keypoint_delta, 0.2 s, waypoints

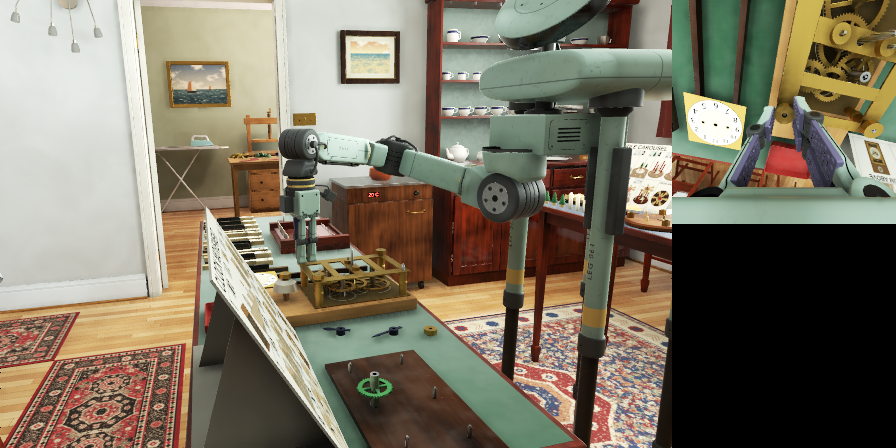R -81 302 1073, 0 100 0, 49 0 -87, 23. Base. Camera 415, 0 22 98, 100 2 0

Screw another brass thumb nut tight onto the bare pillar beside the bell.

R500504500515500493486501509 B500500500
